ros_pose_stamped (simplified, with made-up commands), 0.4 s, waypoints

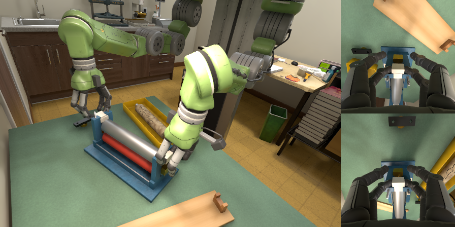R 663 -158 982, 0 11 -99, -100 -1 0, 39, tips 18 -28 147, 18 28 146, -18 20 146, -18 -20 145. L 660 162 981, 1 -14 -99, 100 2 0, 51, tips 18 34 146, 18 -34 146, -18 -20 144, -18 20 145. Base. Camera 955 312 1336, -72 -43 -54, -57 81 11
right_pose: {position: {x: 0.6628, y: -0.1578, z: 0.9825}, orientation: {x: -0.709, y: 0.703, z: 0.041, w: 0.040}}
right_gripper: {position: 0.0394}
right_thumb: {thumb_x: 0.0184, thumb_y: -0.0276, thumb_z: 0.1465}
right_index: {index_x: 0.0184, index_y: 0.0278, index_z: 0.1465}
right_middle: {middle_x: -0.0184, middle_y: 0.0203, middle_z: 0.1455}
right_ring: {ring_x: -0.0184, ring_y: -0.0201, ring_z: 0.1454}
left_pose: {position: {x: 0.6601, y: 0.1617, z: 0.9808}, orientation: {x: 0.698, y: 0.712, z: -0.047, w: 0.051}}
left_gripper: {position: 0.0514}
left_thumb: {thumb_x: 0.0182, thumb_y: 0.0336, thumb_z: 0.1461}
left_index: {index_x: 0.0184, index_y: -0.0338, index_z: 0.1463}
left_middle: {middle_x: -0.0184, middle_y: -0.0201, middle_z: 0.1444}
left_ring: {ring_x: -0.0184, ring_y: 0.0203, ring_z: 0.1446}
base: {forward: 0.0000, left: 0.0000, turn_left: 0.000}

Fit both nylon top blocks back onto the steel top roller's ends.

right_pose: {position: {x: 0.6630, y: -0.1575, z: 0.9817}, orientation: {x: -0.709, y: 0.702, z: 0.041, w: 0.039}}
right_gripper: {position: 0.0422}
right_thumb: {thumb_x: 0.0184, thumb_y: -0.0296, thumb_z: 0.1465}
right_index: {index_x: 0.0184, index_y: 0.0298, index_z: 0.1465}
right_middle: {middle_x: -0.0184, middle_y: 0.0214, middle_z: 0.1455}
right_ring: {ring_x: -0.0184, ring_y: -0.0211, ring_z: 0.1454}
left_pose: {position: {x: 0.6601, y: 0.1614, z: 0.9807}, orientation: {x: 0.698, y: 0.712, z: -0.047, w: 0.051}}
left_gripper: {position: 0.0542}
left_thumb: {thumb_x: 0.0182, thumb_y: 0.0356, thumb_z: 0.1461}
left_index: {index_x: 0.0184, index_y: -0.0358, index_z: 0.1463}
left_middle: {middle_x: -0.0184, middle_y: -0.0211, middle_z: 0.1445}
left_ring: {ring_x: -0.0184, ring_y: 0.0214, ring_z: 0.1446}
base: {forward: 0.0000, left: 0.0001, turn_left: 0.000}
